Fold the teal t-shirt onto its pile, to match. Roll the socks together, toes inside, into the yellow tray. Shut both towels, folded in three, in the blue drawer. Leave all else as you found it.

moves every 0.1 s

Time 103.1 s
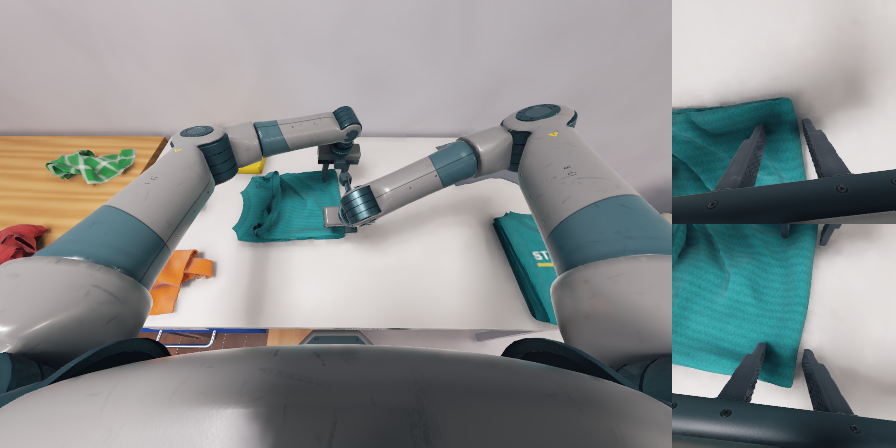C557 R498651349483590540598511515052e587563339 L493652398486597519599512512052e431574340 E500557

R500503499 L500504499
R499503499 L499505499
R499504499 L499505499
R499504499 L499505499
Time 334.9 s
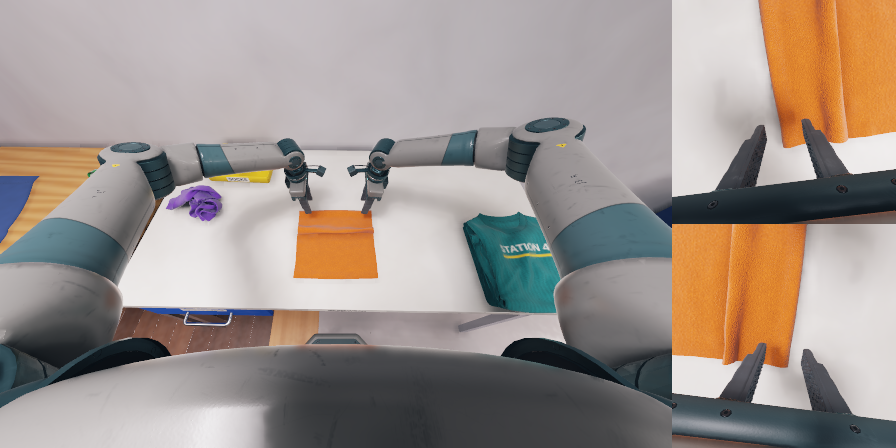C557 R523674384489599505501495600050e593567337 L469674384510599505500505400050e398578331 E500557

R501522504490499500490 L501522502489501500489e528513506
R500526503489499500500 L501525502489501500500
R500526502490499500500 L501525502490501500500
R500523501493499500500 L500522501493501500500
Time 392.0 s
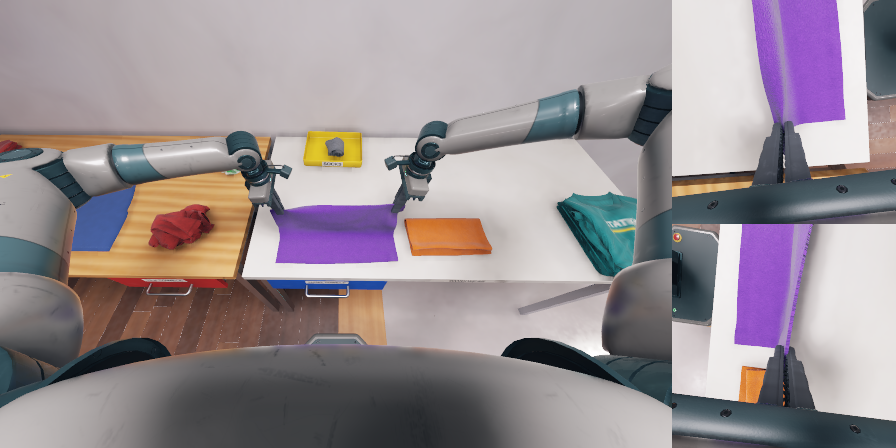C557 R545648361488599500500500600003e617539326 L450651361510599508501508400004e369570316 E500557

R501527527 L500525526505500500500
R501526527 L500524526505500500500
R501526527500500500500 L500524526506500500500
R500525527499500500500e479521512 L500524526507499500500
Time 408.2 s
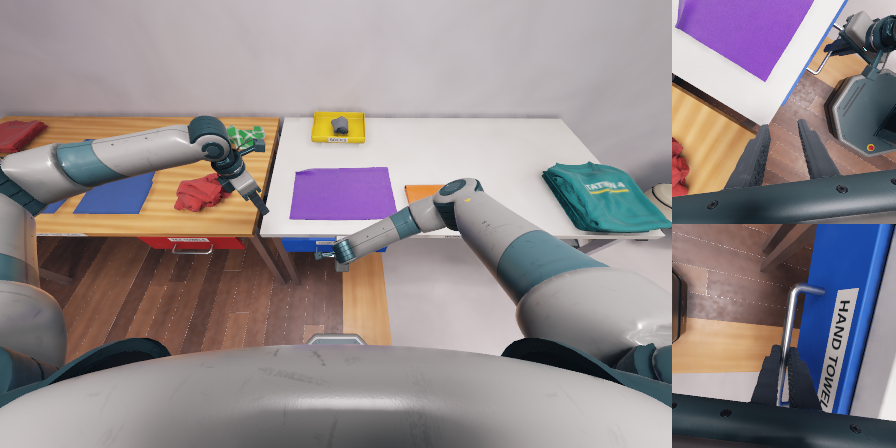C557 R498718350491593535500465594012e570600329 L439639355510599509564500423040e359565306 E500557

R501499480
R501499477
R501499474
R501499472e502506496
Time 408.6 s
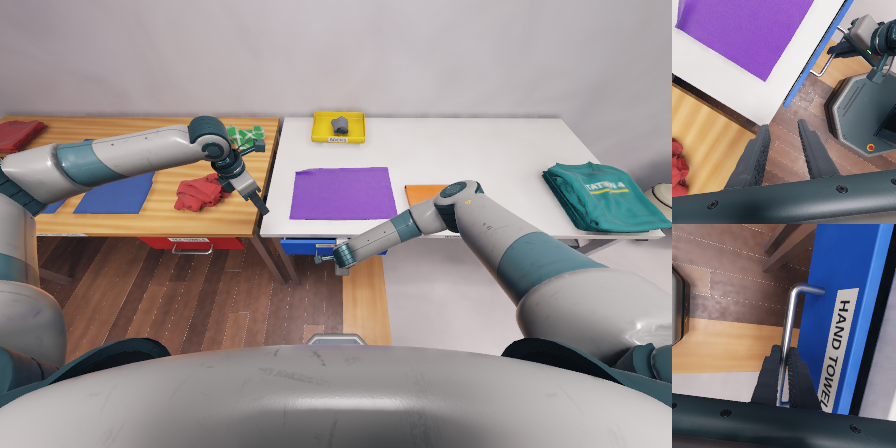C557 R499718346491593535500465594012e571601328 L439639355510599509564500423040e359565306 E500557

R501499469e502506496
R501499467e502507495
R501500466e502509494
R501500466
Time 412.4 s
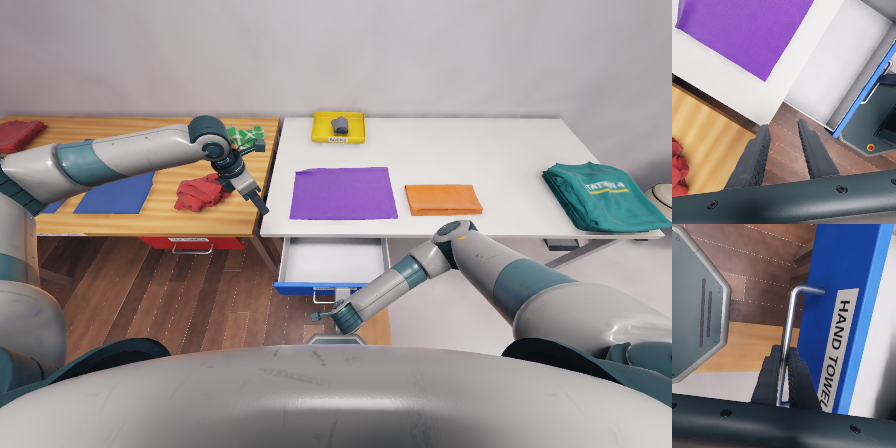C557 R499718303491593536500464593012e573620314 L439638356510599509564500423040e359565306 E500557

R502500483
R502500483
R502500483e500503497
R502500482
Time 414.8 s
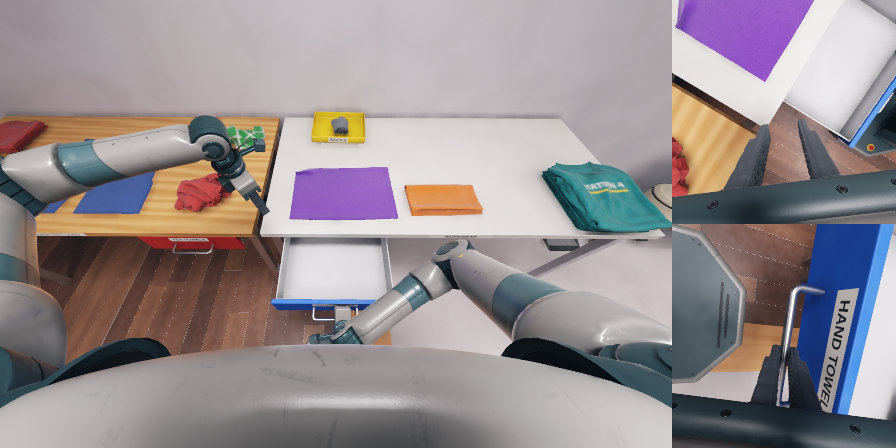C557 R499718288491593536500464593012e574628304 L439638356510599509564500423040e359565306 E500557

R503500482
R503500482
R503500483
R503500483
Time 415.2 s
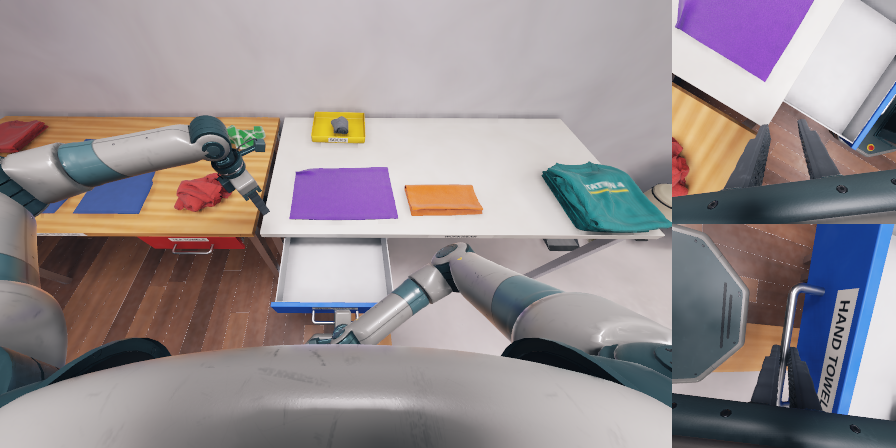C557 R499718286491593536500464593012e574630303 L439638356510599509564500423040e359565306 E500557

R503500483
R503500482
R503500482
R503500482
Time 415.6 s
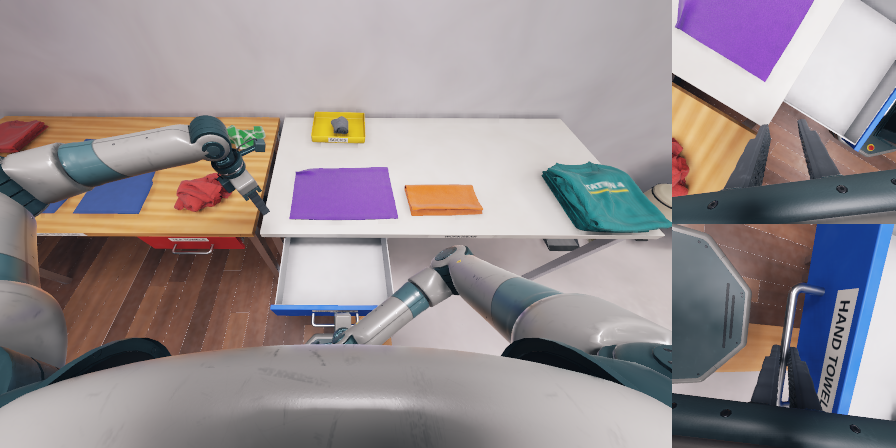C557 R499718283491593536500464593012e574631302 L439638356510599509564500423040e359565306 E500557

R503500482e500503495
R503500482
R503500483
R503500483
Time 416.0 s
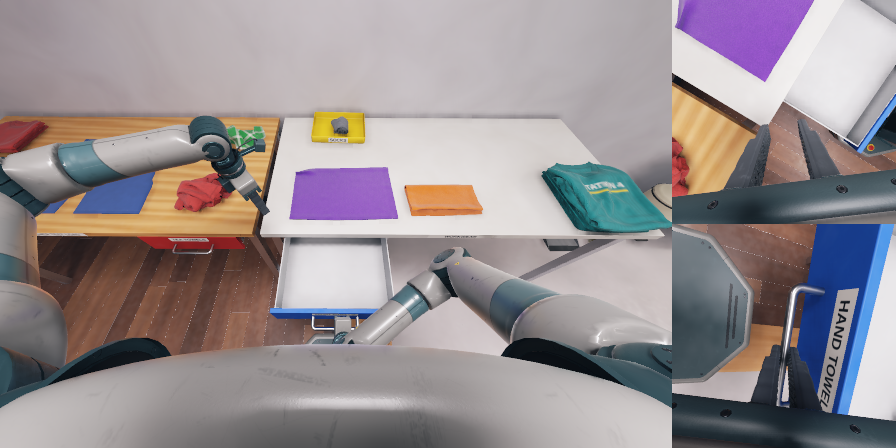C557 R499718281491593536500464593012e573632301 L439639356510599509564500423040e359565306 E500557

R503500483
R503500482
R503500482
R503500482
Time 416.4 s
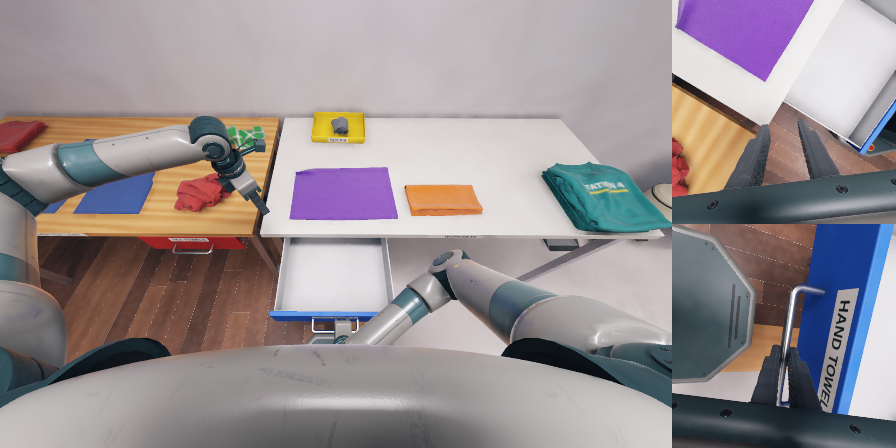C557 R499718278491593536500464593012e572633299 L439639356510599509564500423040e359565306 E500557

R503500483
R503500484
hold
hold
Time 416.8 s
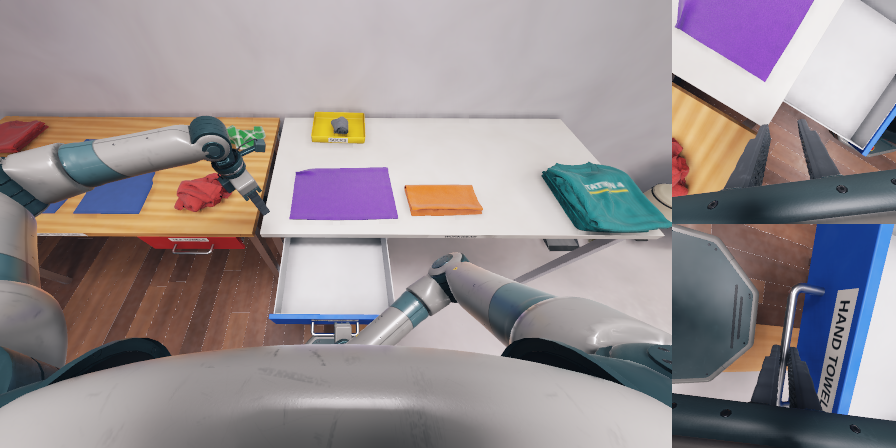C557 R499718276491593536500464593012e572634298 L439639356510599509564500423040e359565307 E500557

hold
hold
R501499499500500500500
hold
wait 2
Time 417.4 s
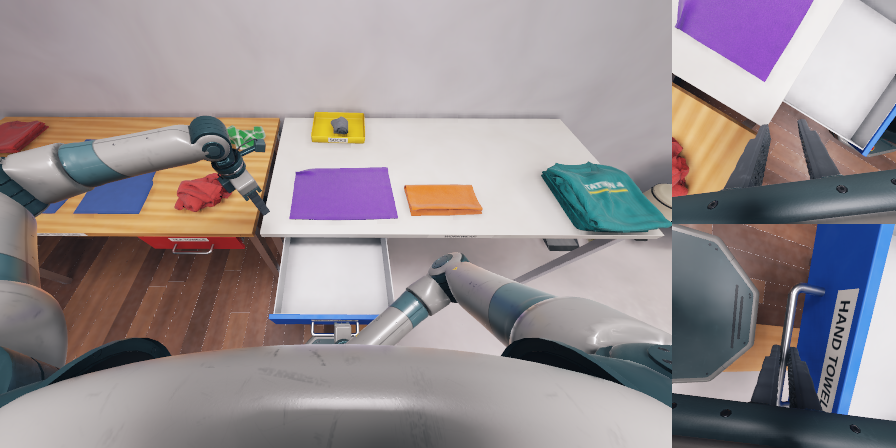C557 R499718277491593536499464593012e572634299 L439638356510599509564500423040e359565307 E500557

hold
R501499499
hold
hold
R502500495499502501510
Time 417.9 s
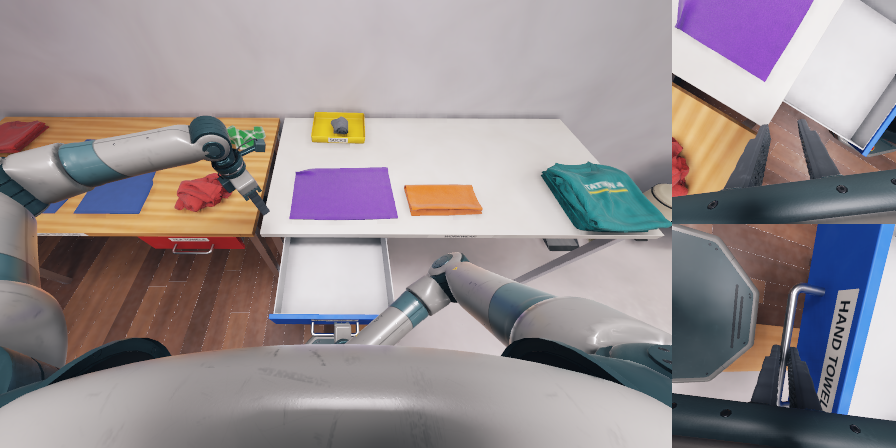C557 R499718277491593536499464593013e572634299 L438639356510599509564500423040e359565307 E500557

R503500491497504502522
R503500491497504502500
R502500495497503501500
hold
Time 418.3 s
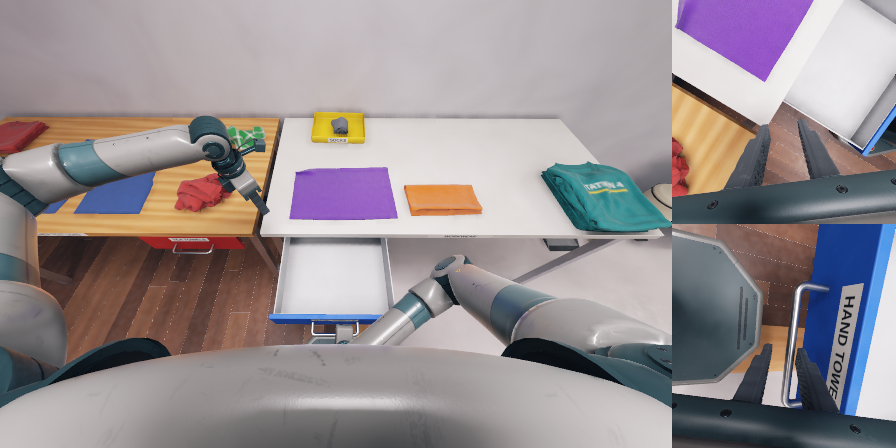C557 R499718274491594533503467594034e573634298 L438639356510599509564500423040e359566307 E500557

hold
R500499499500501500500
hold
hold
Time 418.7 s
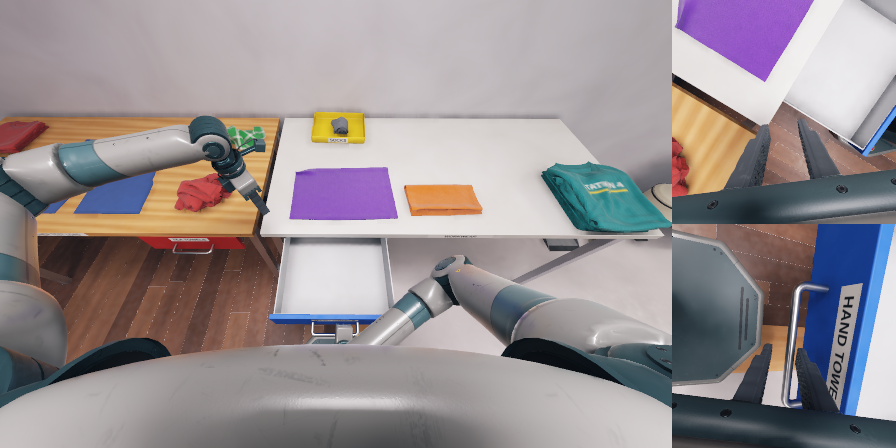C557 R499718274492594533504468595034e573634297 L438639356510599509564500423040e359565307 E500557

hold
R502490497
R503479494501499500500
R504463493e501495508
R505451493500500500500e501492510
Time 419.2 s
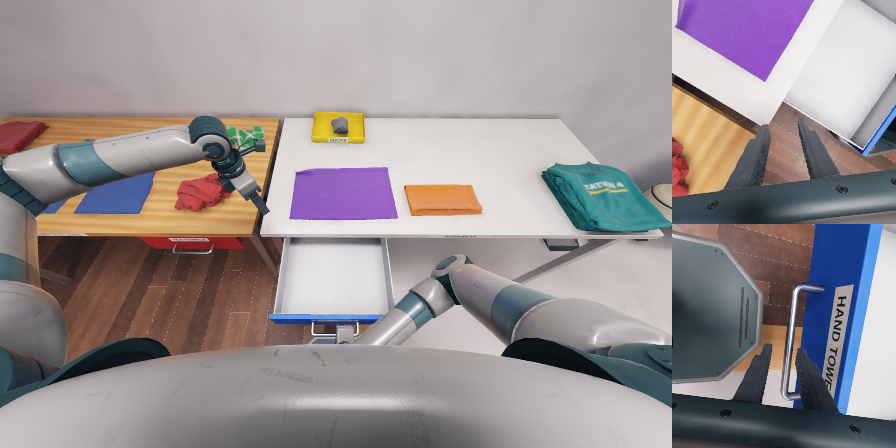C557 R500713273491594533504467594034e574634298 L438639356510599509564500423040e359565307 E500557

R508442499498505501500e507489513
R510438506496510503500e513487514
R512438513494513504500e519484516
R513440520493515504506e522481517
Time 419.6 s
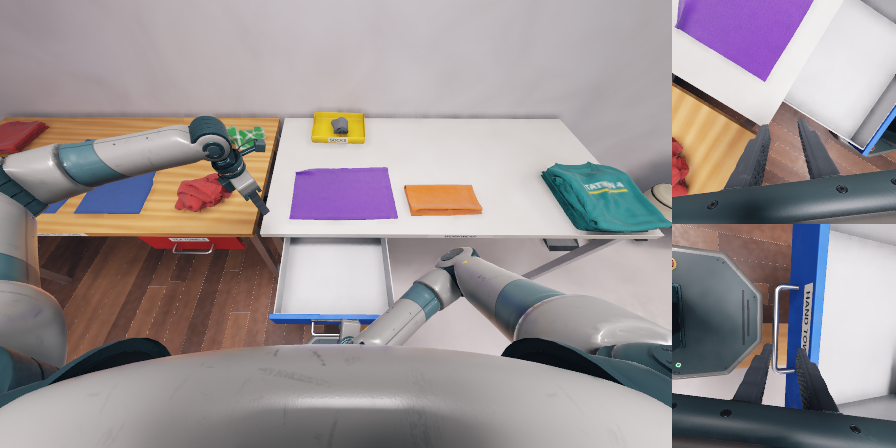C557 R502693274491595530512471595034e577630302 L438639356510599509564500423040e359566307 E500557

R512446524493516504500e522480516
R511453526493517504500e522481514
R509459528494518504500
R507463530495520504500
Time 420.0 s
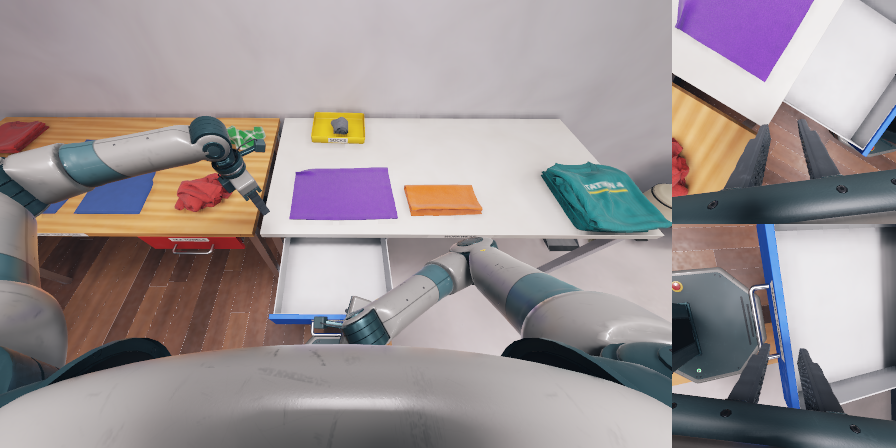C557 R505677282492597523531480593040e584624307 L438639356510599509564500423040e359566307 E500557

R504465533496521503500e510483515
R501468534496522503500e504474525
R499469537496521503500e501463536
R496471539496521504500e500454541
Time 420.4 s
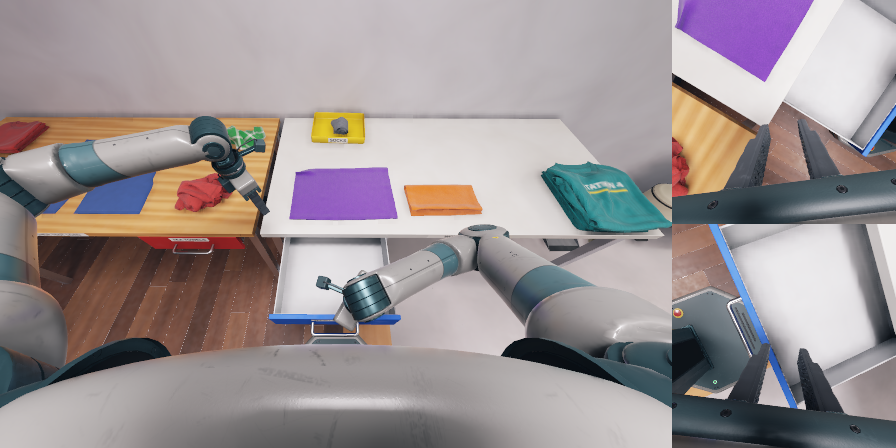C557 R506667294494598520553486584040e586617314 L438639356510599509564500423040e359566307 E500557

R494473542496521504500e501453538
R492475544496522504500e502462527
R490477547496522503500e502472518
R488480548496522503500e501481512
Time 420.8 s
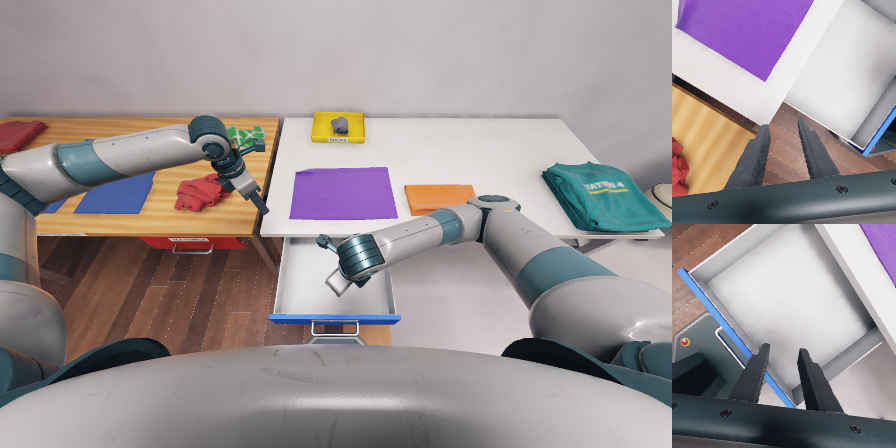C557 R503658308494598517572492569040e586604324 L438638356510599509564500423040e359565307 E500557

R486484551496521504500e499485510
R485488552497521504500
R486492547497518503500
R488495538498514503500
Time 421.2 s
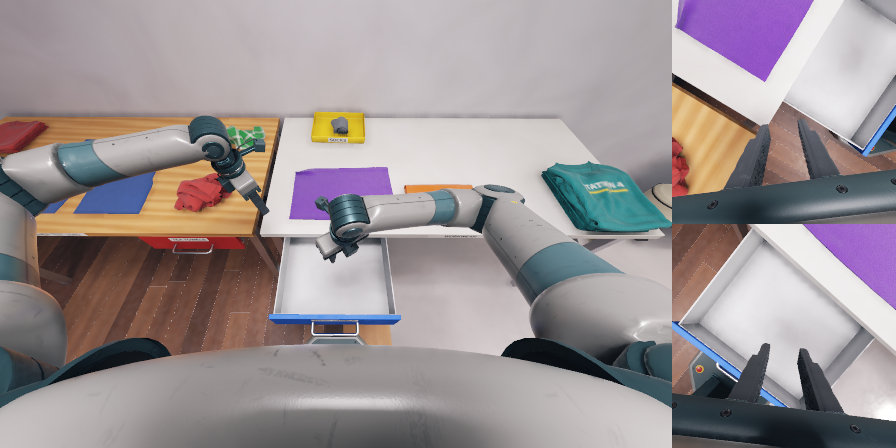C557 R499654323494599514585498552040e585600327 L438638356510599509564500423040e359565307 E500557

R493497524499509502500
R497498511
hold
hold
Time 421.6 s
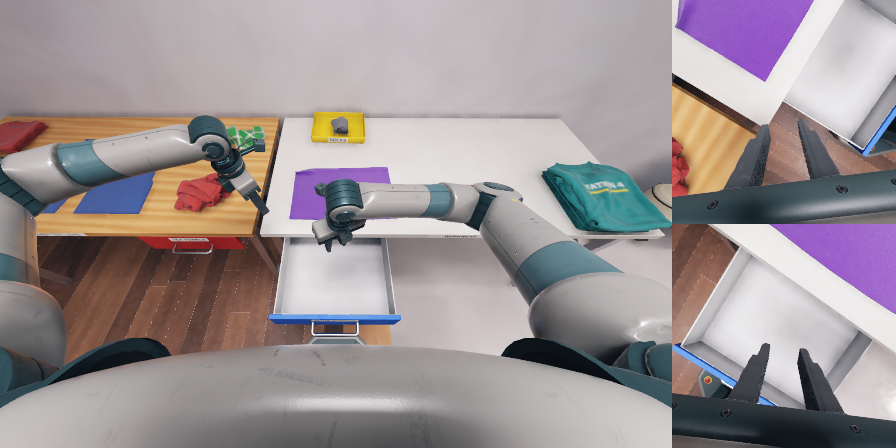C557 R496653331494599513590500543040e584599327 L438638356510599509564500423040e359565307 E500557

hold
hold
B507500500
B518500500
B530501500
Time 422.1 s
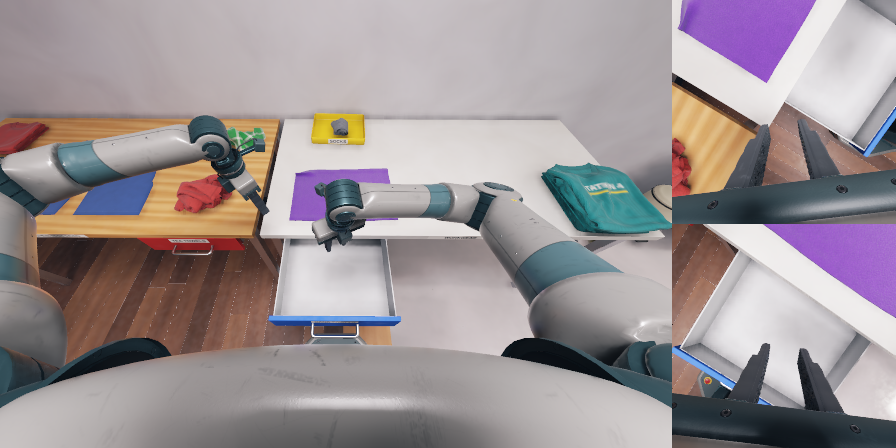C557 R496653332494599513590500543040e584599330 L438638357510599509564500423040e359566309 E500557

B538501499
B543501499
B543501500
B538501500
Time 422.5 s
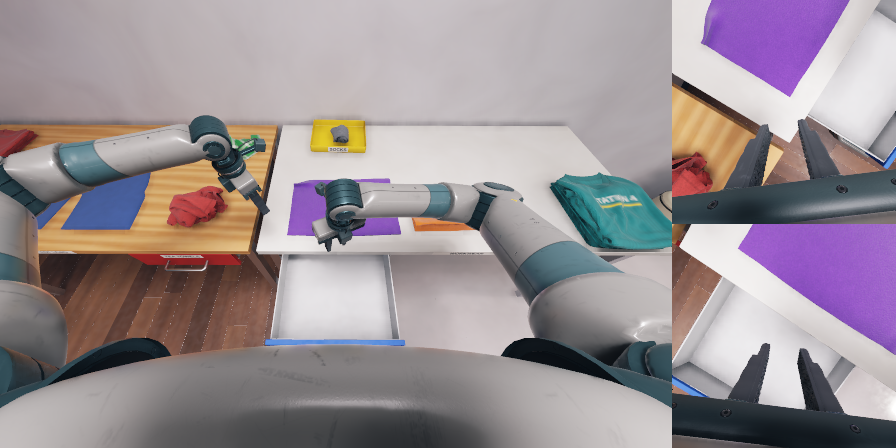C557 R496654331494599512590500543040e584599326 L438639356510599508564500423040e359565306 E500557

B529501500
B518500500
hold
hold
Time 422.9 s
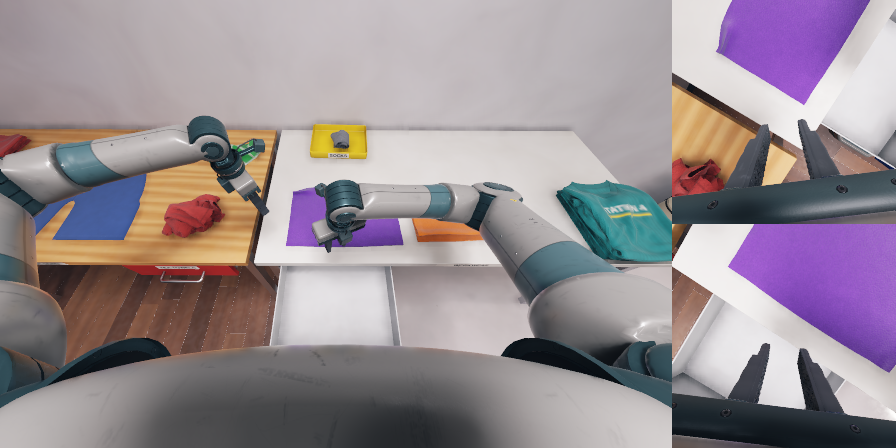C557 R496654330494599513590500543040e584599326 L439639355510599508564500423040e359565305 E500557

hold
hold
hold
hold
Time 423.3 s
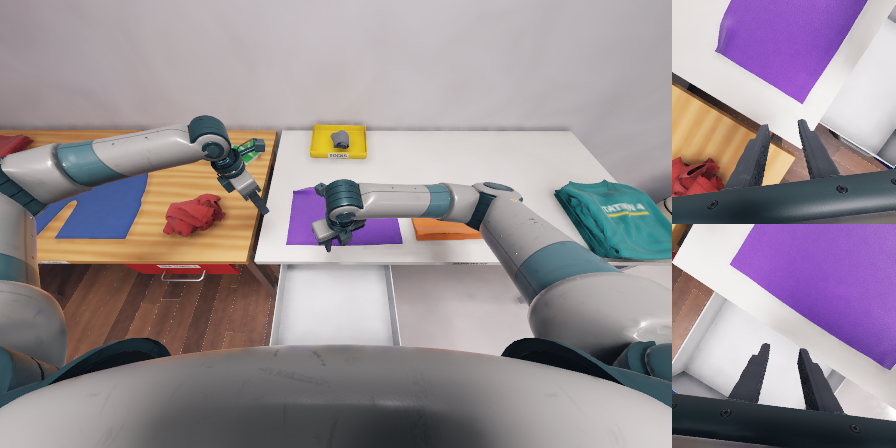C557 R496653331494599513590500543040e584599328 L438638356510599509564500423040e359565307 E500557

hold
hold
hold
hold
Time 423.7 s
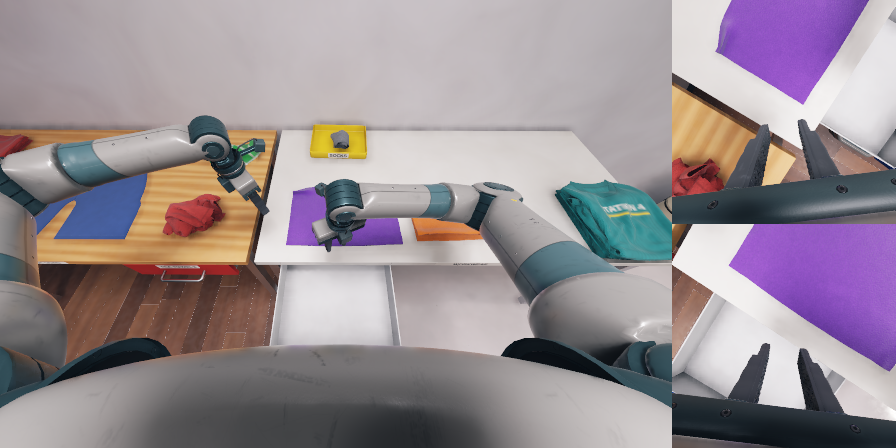C557 R496653331494599513590500543040e584599327 L438638356510599509564500423040e359565307 E500557

hold
hold
R500500501500501500500 L504500503500504501500
R500501503 L507502508500508502500
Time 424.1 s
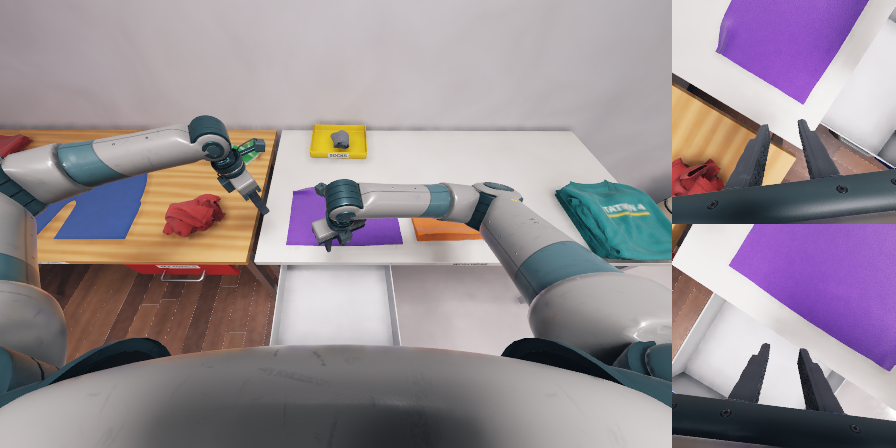C557 R496654331494599513590500543040e584599327 L439638356510599508564500423040e359565307 E500557

R499502505501503500500 L512504515500515503500
R498503508501504500500 L515506520500520504500
R497504509501504501500 L517507523500523505500
R496505510501504501500 L518508524500524505500
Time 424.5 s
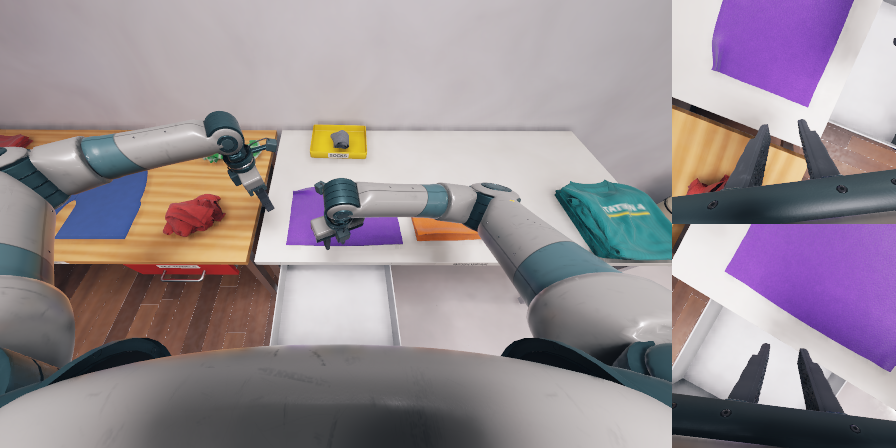C557 R495655333494599514592500540040e583600327 L442641362508600506547502412040e365566313 E500557

R496505510501505501500 L519509524500524505500
R497505510501505500500 L519509524500524505500
R497506509501505500500 L518510523500525505500
R497506509501504500500 L517510523500525505500
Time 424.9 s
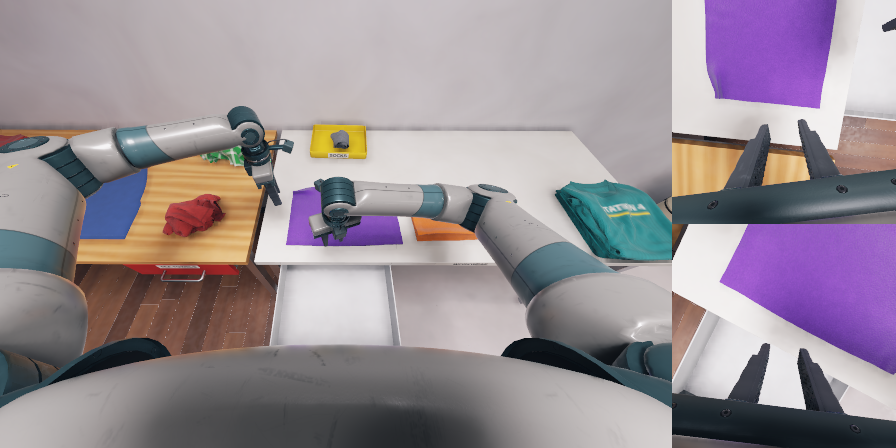C557 R494657337495599515594500535040e581601327 L448644370504600504521503402040e375567321 E500557

R496507509500504500500 L517511523500525505500
R496506510501504500500 L518510523501524505500
R496507510501505501500 L518511522501524505500e533500519
R496507510501505501500 L518511522500524504500
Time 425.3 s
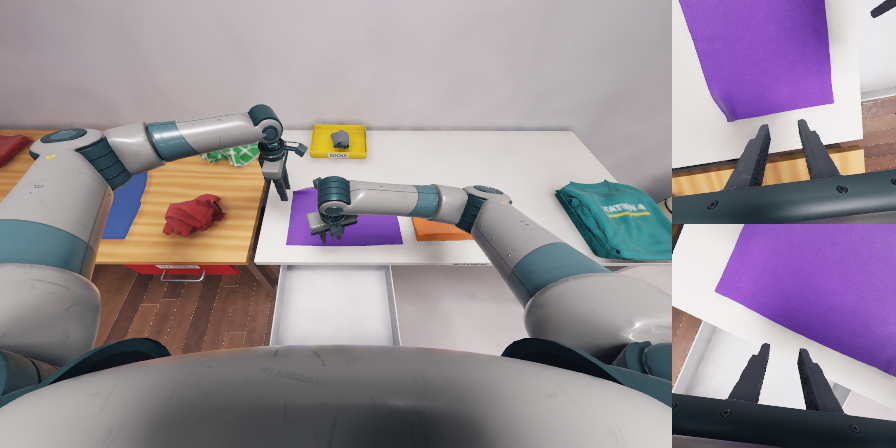C557 R492659340496599516595500530040e579602327 L454648378499600503493503400040e385568328 E500557

R497507510501505501500 L517511521500524504500
R497507510501504500500 L517512521500525505500
R496507510501504500500 L517513520501525505500
R496507510501505500500 L518513520501525505500
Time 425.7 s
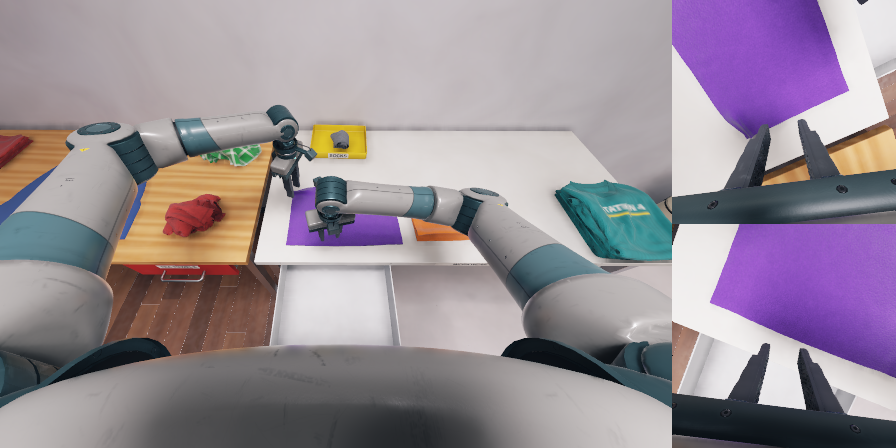C557 R491662344496599516597500525040e578603326 L459652385495600503465501406040e396568333 E500557

R496507510501505500500 L518513520502524504500
R496507509501505501500 L518513520503524503500
R496508509501505501500 L518513520504524503500
R496509509501505501500 L518514520504525502500
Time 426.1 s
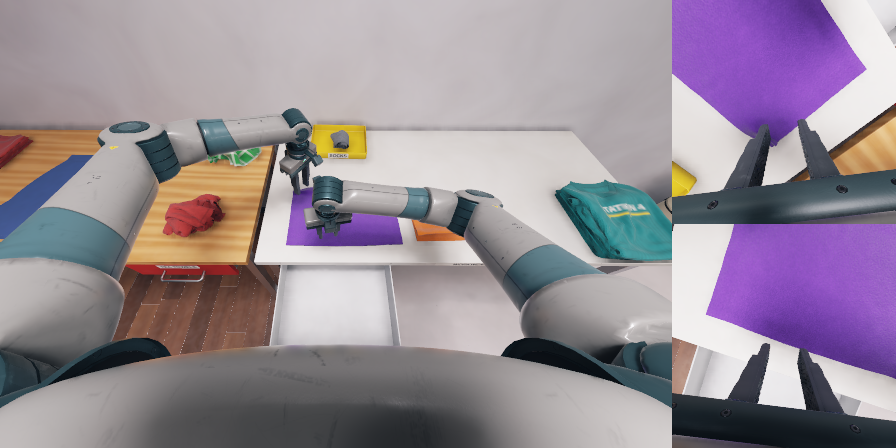C557 R489665347496598517598500520040e576604326 L464657392492599507441501419040e405570336 E500557

R496509510501505500500 L518515519504525502500
R496509510501505500500 L518515519504525502500
R496509510501505500500 L519516519505524502500e525506505
R496510510501505500500 L518516518505524502500
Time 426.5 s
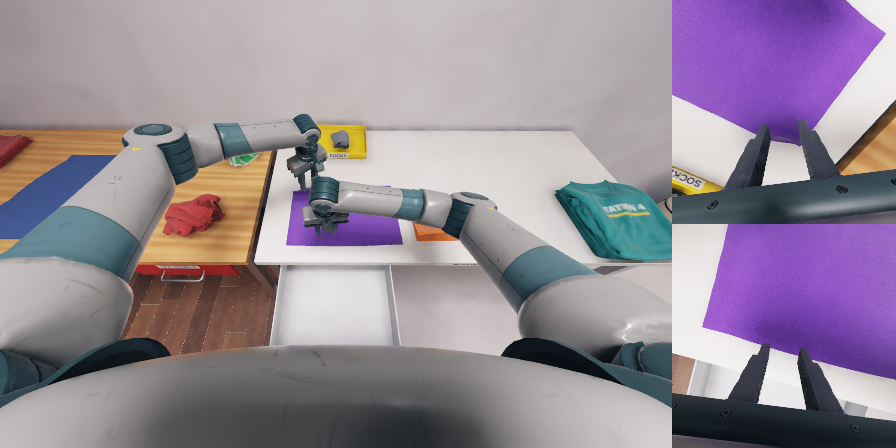C557 R488668351497598518599500514040e573606325 L470662399493599513421502439040e412572338 E500557

R496510510501505500500 L518517518505524502500
R496510510501505500500 L518517518504525502500
R496511509501505500500 L519518517504525502500
R496511509501505500500 L519518516504525502500
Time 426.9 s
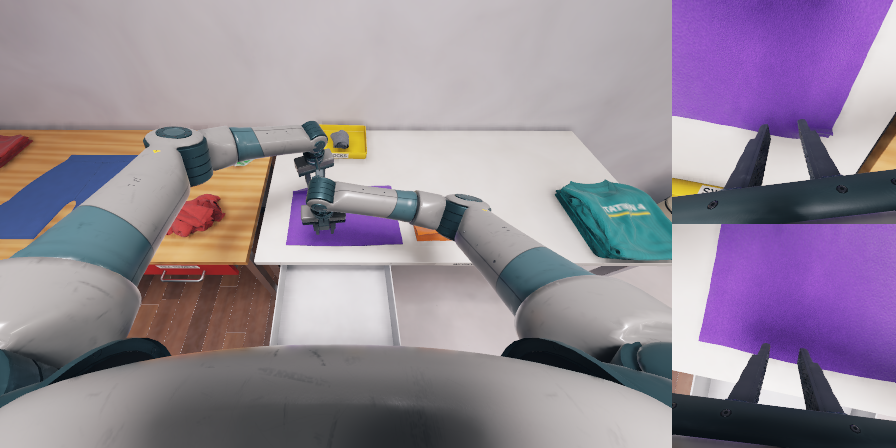C557 R486672354499598519600500508040e570607325 L476668405495598519407502464040e419575338 E500557

R496512509502505500500 L519518516505524502500
R496511509502504500500 L519518515505524502500
R496510508501504501500 L516516512504521502500
R497507506e495500501 L513512509503516501500
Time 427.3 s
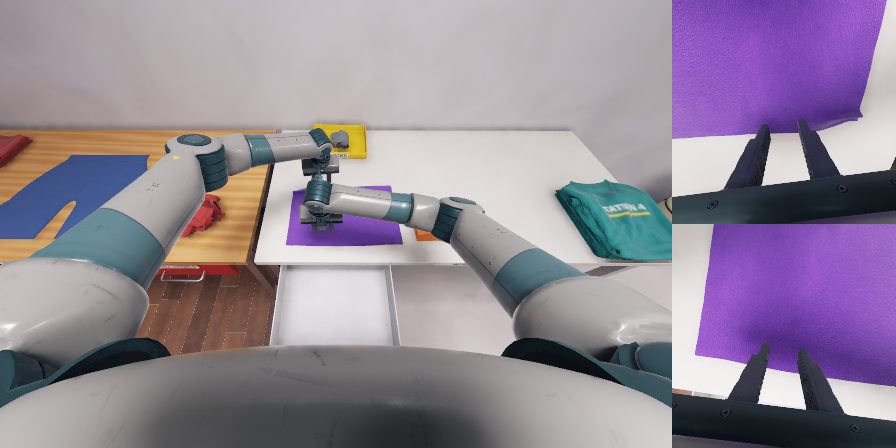C557 R485676357500598520600500503040e568609324 L482675411498597524401501490040e426579338 E500557

R498504504 L507506505502510501500
R500501502501501500500 L504503502
R500500500
hold
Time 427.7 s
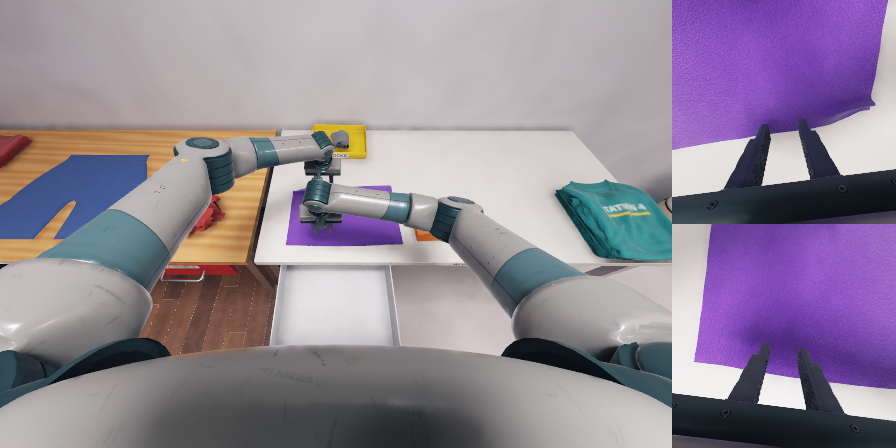C557 R485677359500598521600500501040e567608324 L484677412500597526400500499040e429580338 E500557

hold
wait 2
L499498498
R499499498
hold
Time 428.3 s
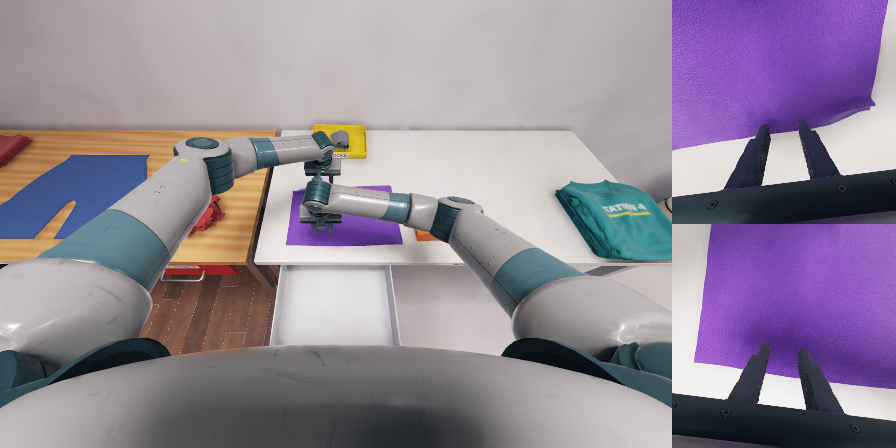C557 R484677359500598521600500501040e567608324 L484677412500597526400500499040e428580338 E500557

L500499498
R500499499
hold
hold
R501503499 L500503498
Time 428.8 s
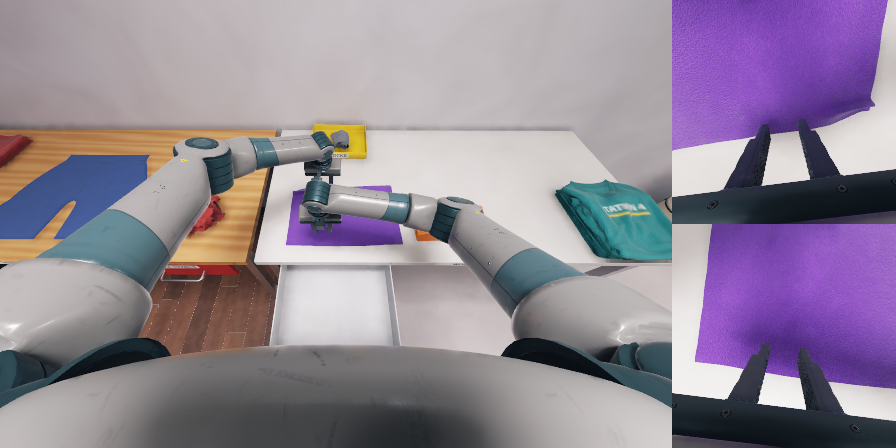C557 R484677359500598521600500501040e567609324 L484677412500597526400500499040e428580338 E500557

R501508499 L500508498
R501516499 L500516498
R501521499 L500520499
R501521499 L501520499
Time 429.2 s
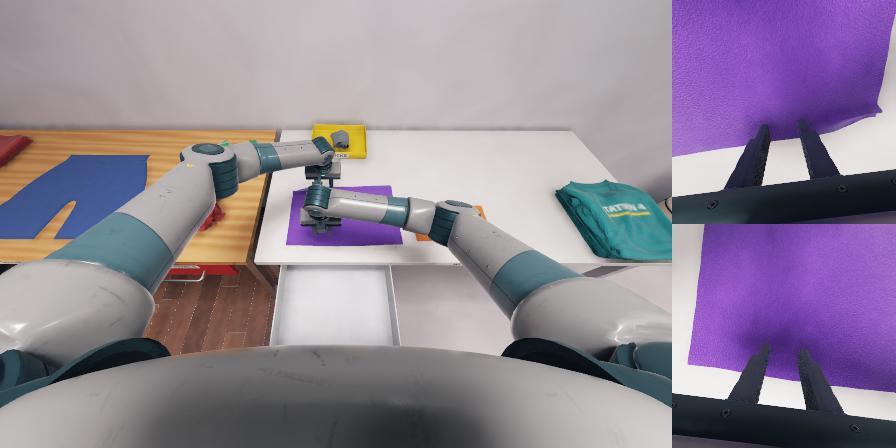C557 R485682359500598521600500501040e567610323 L484682412500597526400500499040e430583337 E500557

R501517498 L500516499
R501510498 L501510498
R500504499500500500500 L500504499
hold
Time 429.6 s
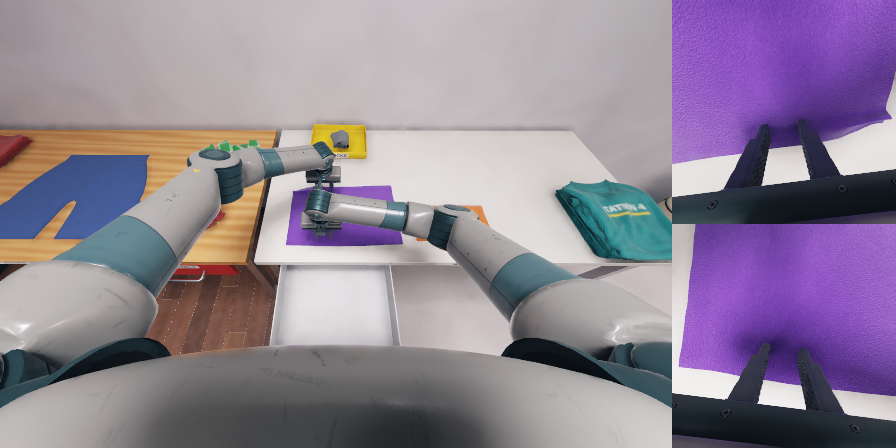C557 R485686358500598521600500501040e566612322 L484686412500597526400500499040e432586336 E500557

hold
R500499499
hold
R500500499 L500499498
R500501499 L500501498
R500502499 L500503498
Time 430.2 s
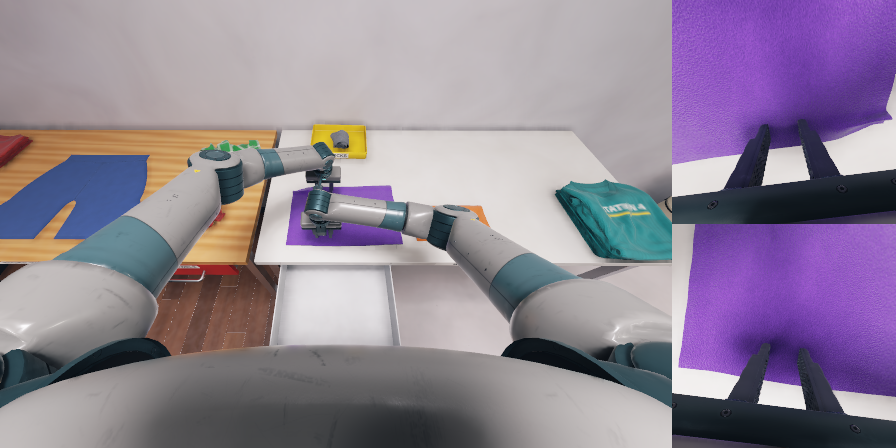C557 R485686358500598521600500501040e566612321 L484686412500597526400500499040e432586336 E500557

R500503499 L500504499
R501503499 L500504499
R501504499 L500504499
R501504499 L500505498
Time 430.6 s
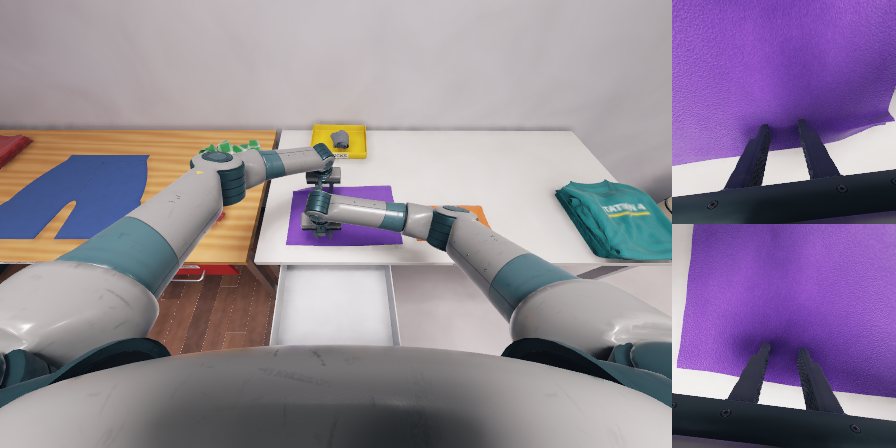C557 R485687359500598521600500501040e566613321 L484687413500597526400500499040e433587336 E500557

hold
R500503499500500500494 L500504498500501500494
hold
hold
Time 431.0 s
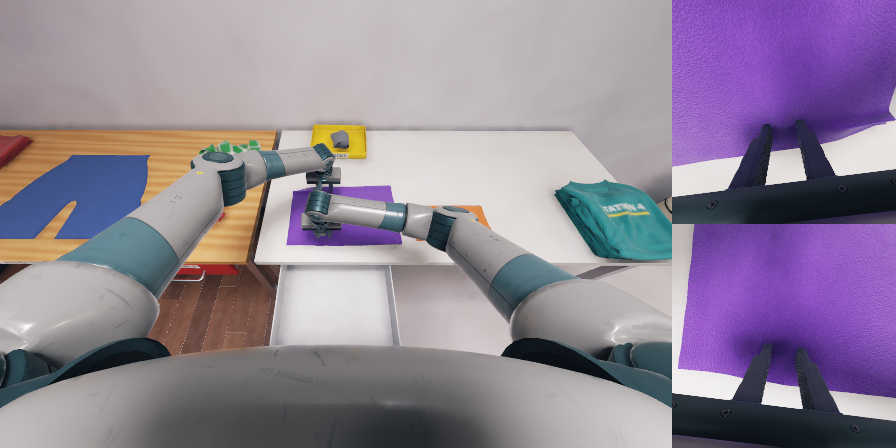C557 R484687359499598521600500501034e566613322 L484687413500597526400500499034e433587336 E500557

R501502499
R501502499500500500496 L499503498500500500496
hold
hold
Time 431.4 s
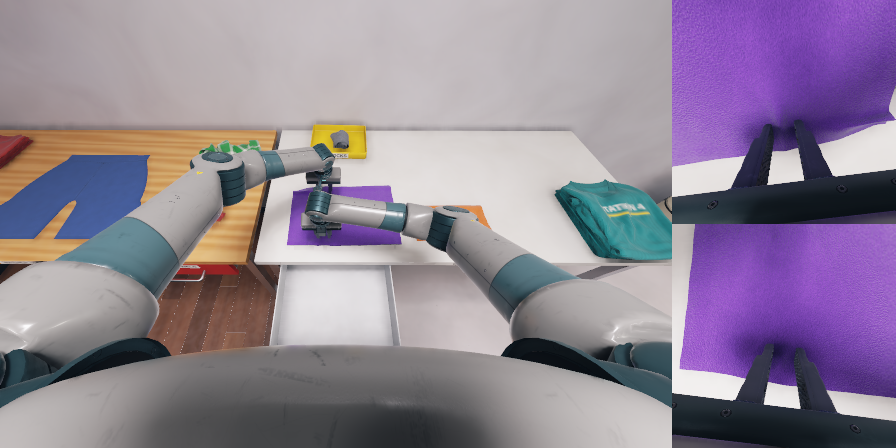C557 R484687359499598521600500501030e566613322 L484687413500596526400500499030e433587336 E500557

hold
R501502499500500499494 L499503498499500500494
hold
hold
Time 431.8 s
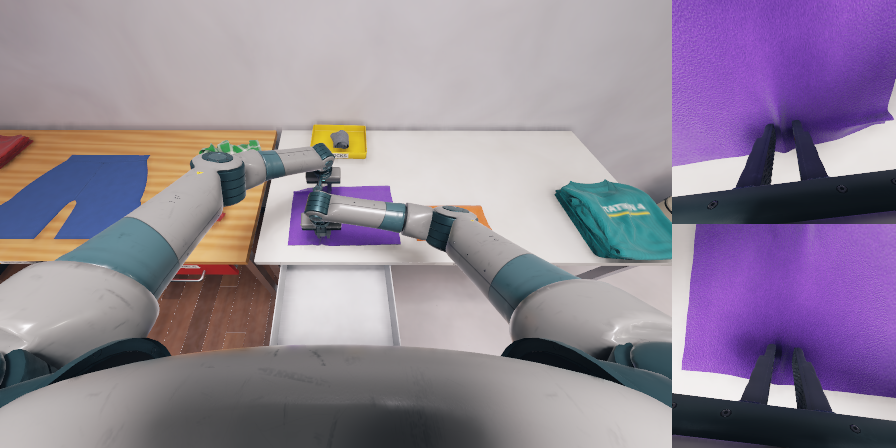C557 R484687359500598521600500501025e566613322 L484687413500597526400500499024e433587336 E500557

R501503499
R501503499499500500496 L499504498500500500496
R501502499
L499503498
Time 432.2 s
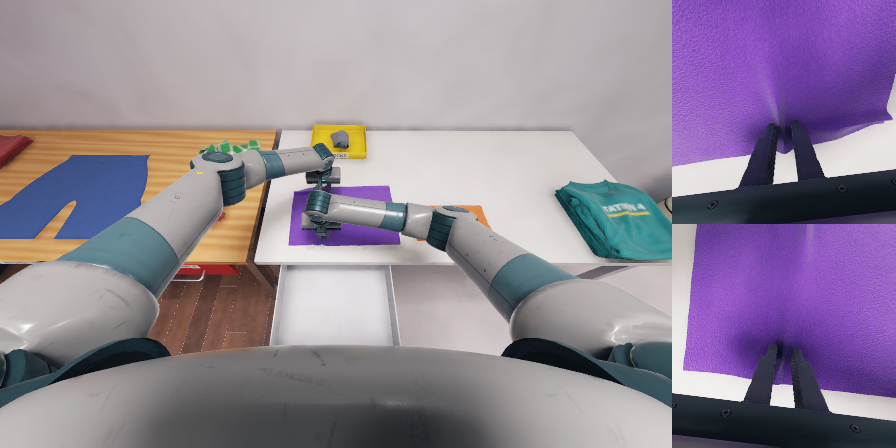C557 R485687359500598521600500502021e566613322 L484687413500597526400500499020e433587336 E500557

hold
R501503499500500500495 L499503498500500500494
hold
R501502499
hold
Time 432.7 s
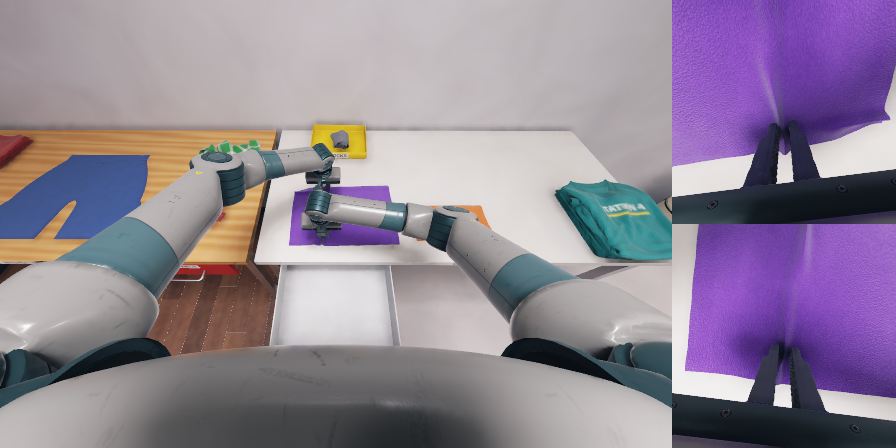C557 R485687359499598521600500502016e566613322 L484687413500597526400501499015e433587336 E500557

R501502499500501500495 L500504498500500500496
R501503499
L499503498
R500502499500500499500
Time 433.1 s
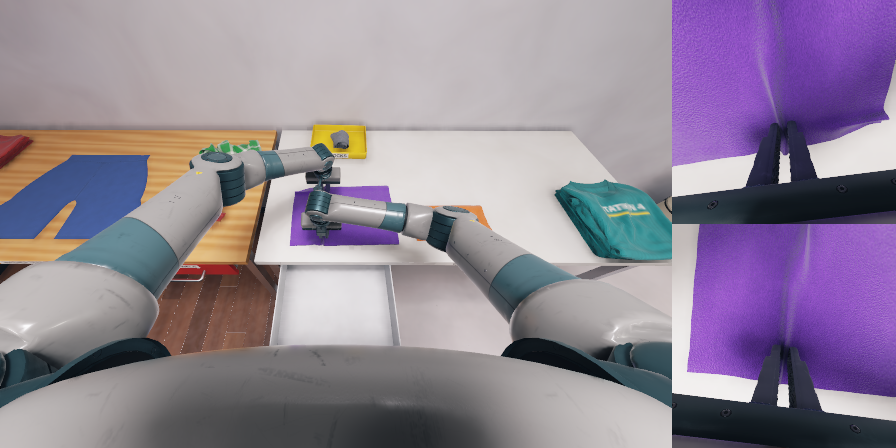C557 R485687359499598521600500501011e566613322 L484687413500596526400501499011e433587336 E500557

R500502499500500499494 L499503498500500501494
R500503499500500500494 L499504498500500501494
R501503499500500500500 L499504498
L499503498
